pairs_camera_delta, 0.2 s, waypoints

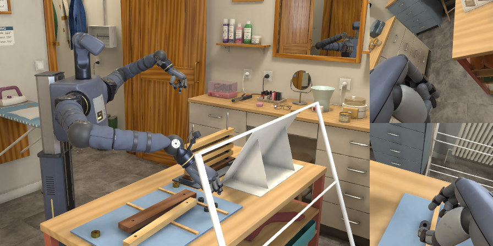R 103 240 1439, 30 78 55, 73 18 -66, 20, tips 16 22 124, 15 71 125, 7 43 74, -10 40 66, -21 39 60. L -30 -171 2208, 3 97 26, -99 -2 17, 0, tips 21 -44 80, 17 -47 124, 6 -44 74, -10 -40 66, -22 -39 60. Base. Camera 687, 0 -97 -26

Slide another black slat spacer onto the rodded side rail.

R: position x=+3 y=+26 z=+3 rotation rx=-0.3 ry=+0.3 rz=-0.4 grip=+1 thumb thumb_x=+0 thumb_y=+0 thumb_z=+0 index index_x=+0 index_y=+0 index_z=+0 middle middle_x=+0 middle_y=+0 middle_z=+0 ring ring_x=+0 ring_y=+0 ring_z=+0 little little_x=+0 little_y=+0 little_z=+0 | L: position x=+0 y=+0 z=+0 thumb thumb_x=+0 thumb_y=+0 thumb_z=+0 index index_x=-1 index_y=-1 index_z=+0 middle middle_x=+0 middle_y=+1 middle_z=+1 ring ring_x=+0 ring_y=+0 ring_z=+0 little little_x=+0 little_y=+0 little_z=+0 | base forward=+0 left=+0 turn_left=+0.0
